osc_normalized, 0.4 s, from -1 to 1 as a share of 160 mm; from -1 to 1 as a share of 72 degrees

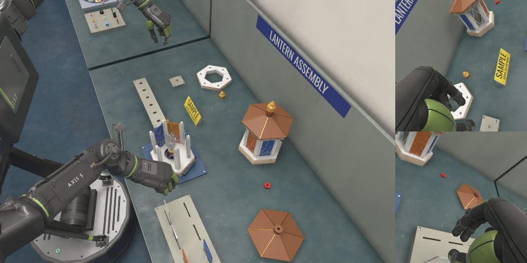R 485 -259 958, 6 -1 -100, 100 -4 6, 18, tips 15 30 124, 23 63 125, 6 63 125, -10 40 65, -21 39 59. L 500 339 1012, 0 0 -100, -87 50 0, 12, tips 15 -27 125, 15 -66 125, 6 -43 74, -10 -40 66, -22 -39 59. Base. Camera 547 -664 1731, 6 60 -80, 100 -10 0

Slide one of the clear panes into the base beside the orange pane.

[0.121, -0.531, -0.130, 0.004, 0.007, 0.195, 0.63, 0.000, 0.000, 0.000, 0.000, 0.000, 0.000, 0.000, 0.000, 0.000, 0.000, 0.000, 0.000, 0.000, 0.000, 0.000, 0.000, 0.000, 0.000, 0.000, 0.000, 0.000, 0.75, 0.000, 0.000, 0.000, 0.000, 0.000, 0.000, 0.000, 0.000, 0.000, 0.000, 0.000, 0.000, 0.000, 0.000, 0.000, 0.000, 0.000, 0.000]
